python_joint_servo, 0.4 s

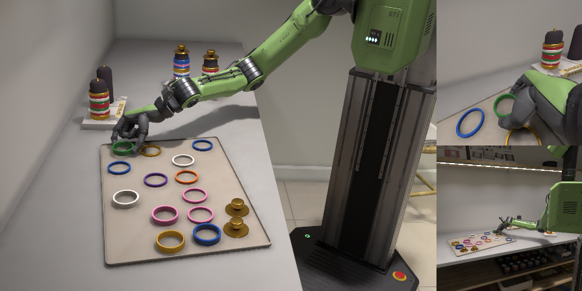R joints 11 38 86 -57 105, 586 -501 824, 67 7 -74, 10 -100 0, 36, tips 15 11 124, 15 81 125, 6 44 69, -10 41 61. Torso joints 657. Base. Camera 1401 349 1450, -74 -49 -47, -57 82 5
arm.servo_j([0.195, 0.665, 1.493, -1.003, 1.838])
arm.gripper.move(0.036)
arm.move_thumb(0.015, 0.011, 0.124)
arm.move_index(0.015, 0.081, 0.125)
arm.move_middle(0.006, 0.044, 0.069)
arm.move_ring(-0.010, 0.041, 0.061)
torso.move(0.657)
base.move(0.000, 0.000, 0.000)

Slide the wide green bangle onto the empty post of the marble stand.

arm.servo_j([0.233, 0.757, 1.630, -1.307, 1.982])
arm.gripper.move(0.021)
arm.move_thumb(0.015, 0.014, 0.124)
arm.move_index(0.015, 0.076, 0.125)
